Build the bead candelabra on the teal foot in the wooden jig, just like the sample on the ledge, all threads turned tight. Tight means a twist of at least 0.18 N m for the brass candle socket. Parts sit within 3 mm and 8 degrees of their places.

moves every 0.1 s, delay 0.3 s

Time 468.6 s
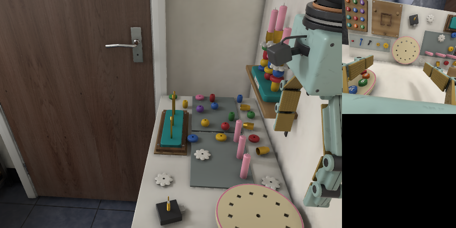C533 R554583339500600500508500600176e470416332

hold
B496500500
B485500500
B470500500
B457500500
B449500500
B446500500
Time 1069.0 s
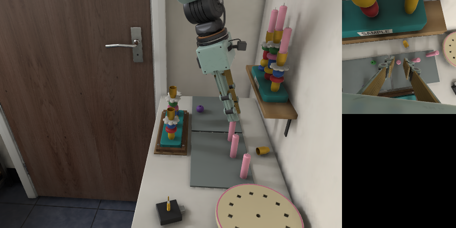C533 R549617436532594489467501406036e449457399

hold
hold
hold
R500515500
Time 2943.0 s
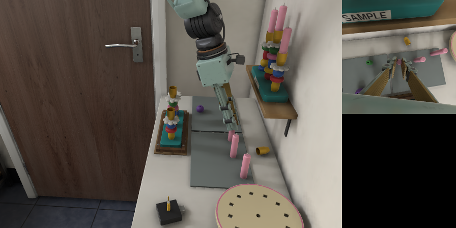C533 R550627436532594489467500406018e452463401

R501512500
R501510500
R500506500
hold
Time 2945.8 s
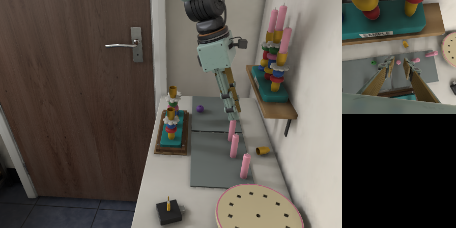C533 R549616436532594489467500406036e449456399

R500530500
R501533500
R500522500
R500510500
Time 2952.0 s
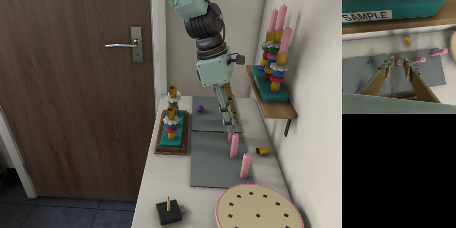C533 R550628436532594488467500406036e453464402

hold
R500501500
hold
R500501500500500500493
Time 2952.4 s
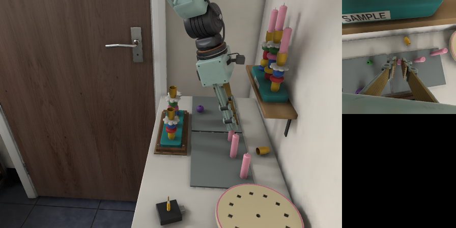C533 R549628436532594489467500406019e453464401

R500501500500500500504
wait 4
R500492500
R500485500
R500490500
R501503500
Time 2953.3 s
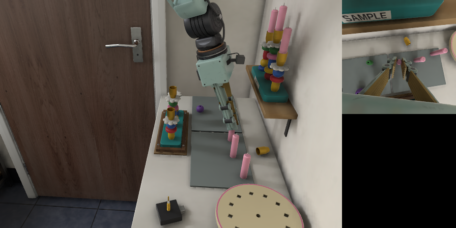C533 R550627436533594489467500406018e452463401

R502511500
R501510500
R500506500
hold
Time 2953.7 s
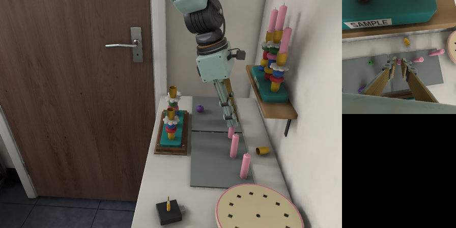C533 R550626436532594488467500406018e452463401

hold
hold
R500501500500500500511
hold
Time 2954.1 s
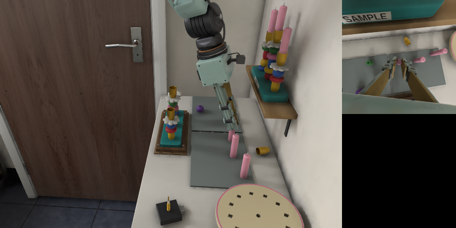C533 R550628436532594489467500406018e453464401

R500500500
hold
hold
hold
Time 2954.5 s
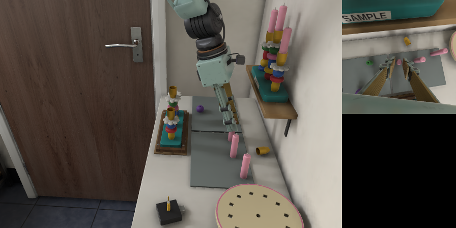C533 R550628436532594489467500406030e453464401

hold
R500483500
R500468500500500500506
R499467500
R500481500
R500494500
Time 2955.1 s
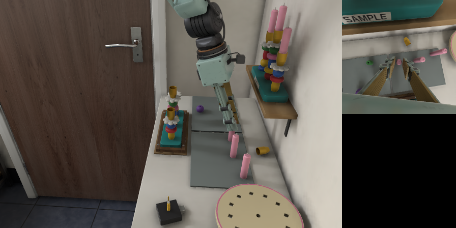C533 R550621436533594489467500406030e451460400

R500497500
hold
R500500500
hold
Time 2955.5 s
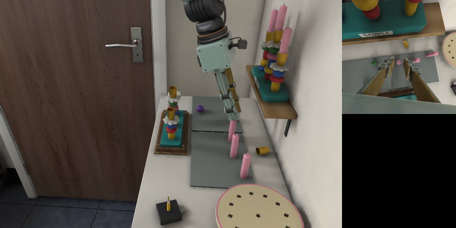C533 R549616436533594489467500406036e449456399

hold
hold
R500515500
R500530500
R501533500
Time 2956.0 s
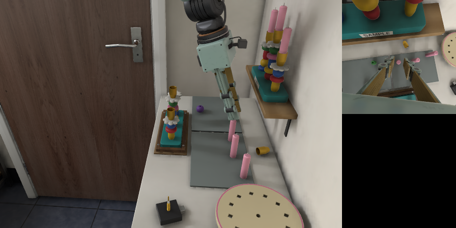C533 R549616436532594489467500406036e449456399

R500522500500500500500
R500509500
hold
hold
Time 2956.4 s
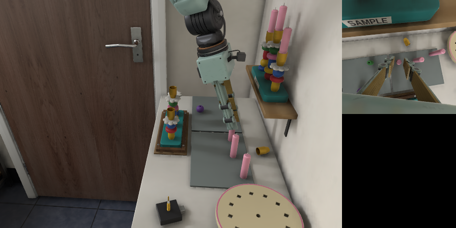C533 R550628436532594488467500406036e453464401

R500500500500500500478
hold
hold
hold
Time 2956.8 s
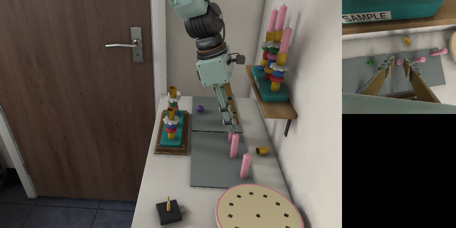C533 R550628436532594488467500406033e453464401

hold
hold
R500500500500500500493
R500500500500500500504
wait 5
R500491500
R500484500
R499490500
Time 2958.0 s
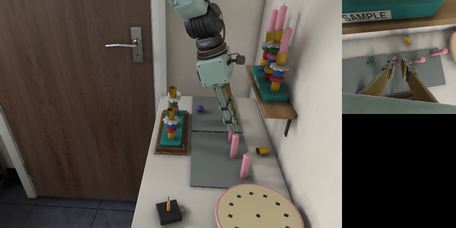C533 R550628436532594488467500406018e453464401

R500504500
R501512500
R500510500
R500507500
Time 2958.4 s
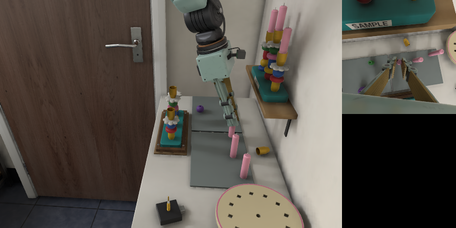C533 R549625436532594489467500406018e452462401

hold
hold
R500500500
R500500500500500500511
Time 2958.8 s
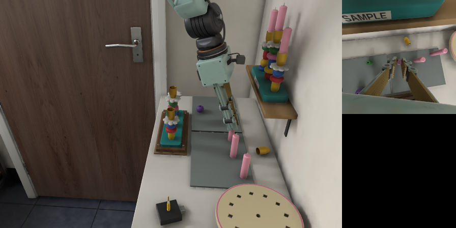C533 R550628436532594488467500406018e453464401

hold
hold
hold
hold
